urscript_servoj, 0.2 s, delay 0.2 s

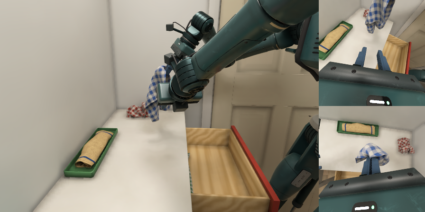R joints 62 31 -51 109 40 -100 33, 546 -144 1074, 58 -1 -81, 29 -93 22, 3. L joints 110 35 -136 99 10 16 82, 519 51 1005, 26 -78 -57, -95 -31 0, 32. Torso joints 447. Base. Camera 481 665 1208, 11 -94 -32, -99 -11 0
servoj([1.0815, 0.5462, -0.8901, 1.9096, 0.6997, -1.7515, 0.5745]) # right
rq_move(248) # right
servoj([1.9115, 0.6182, -2.3762, 1.7267, 0.1697, 0.2706, 1.4325]) # left
rq_move(182) # left
set_torso([0.447])
set_base([0.000, 0.000, 0.0000])

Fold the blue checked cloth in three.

servoj([1.0817, 0.5462, -0.8903, 1.9100, 0.6999, -1.7518, 0.5736]) # right
rq_move(250) # right
servoj([1.8829, 0.6189, -2.3301, 1.7420, 0.1814, 0.2272, 1.4229]) # left
rq_move(177) # left
